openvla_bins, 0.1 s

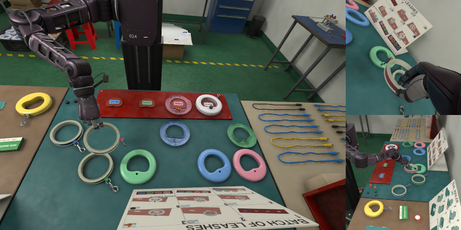R -278 33 616, -8 65 75, 37 72 -59, 6, tips 13 30 104, 20 48 106, 5 50 105, -8 35 48, -18 35 43. Base. Camera 648, 10 -63 -77

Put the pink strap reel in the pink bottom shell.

142 119 137 128 121 119 0 128 128 128 128 128 128 128 128 128 128 128 128 128 128 128 128 128 128
